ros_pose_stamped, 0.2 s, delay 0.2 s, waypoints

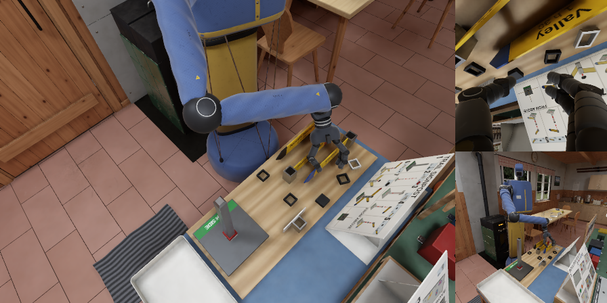R 703 170 885, 56 3 -83, 14 98 13, 59, tips 0 -41 177, 15 40 178, -15 40 178. Base. Camera 1137 -293 1922, -52 8 -85, 30 95 -10
pose: {position: {x: 0.7028, y: 0.1698, z: 0.8848}, orientation: {x: 0.085, y: 0.953, z: 0.040, w: 0.288}}
gripper: {position: 0.0589}
thumb: {thumb_x: 0.0000, thumb_y: -0.0412, thumb_z: 0.1768}
index: {index_x: 0.0152, index_y: 0.0403, index_z: 0.1780}
middle: {middle_x: -0.0152, middle_y: 0.0401, middle_z: 0.1778}
base: {forward: 0.0000, left: 0.0000, turn_left: 0.000}

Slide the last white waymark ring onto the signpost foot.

pose: {position: {x: 0.7005, y: 0.2234, z: 0.8728}, orientation: {x: 0.096, y: 0.950, z: 0.037, w: 0.295}}
gripper: {position: 0.0586}
thumb: {thumb_x: 0.0000, thumb_y: -0.0409, thumb_z: 0.1768}
index: {index_x: 0.0152, index_y: 0.0401, index_z: 0.1780}
middle: {middle_x: -0.0152, middle_y: 0.0403, middle_z: 0.1778}
base: {forward: 0.0000, left: 0.0000, turn_left: 0.001}
